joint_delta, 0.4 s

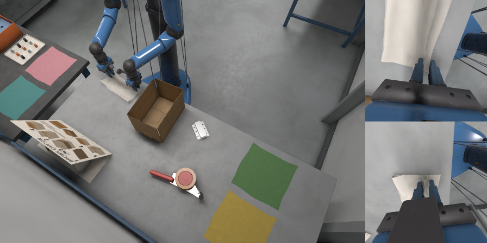R joints -17 -13 98 5 -84 106, 341 -117 24, 0 9 -100, -100 0 0, 18. L joints -22 -11 97 5 -84 112, 343 91 24, 0 -9 -100, -100 -1 0, 18. Torso joints 827. Base. Camera 864 823 1239, -34 -26 -90, -52 85 -5

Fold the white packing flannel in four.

R489478516499506510500 L489479518501502511500 B500500500
